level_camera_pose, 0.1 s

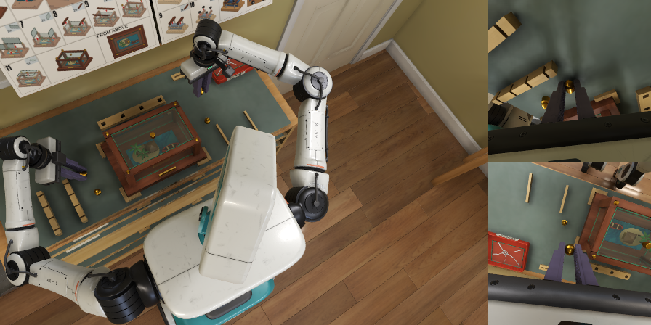R 37 1017 623, 0 100 0, -77 0 -64, 19. L -323 1201 390, 42 90 7, -15 0 99, 19. Base. Camera 1237, 16 92 35, 99 -17 0
R509754406500600500423500436019 L419800347542590507485500599019 B500500500

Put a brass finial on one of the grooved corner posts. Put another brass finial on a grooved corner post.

R509754406500600500423500436000 L419799347542591506485500599000
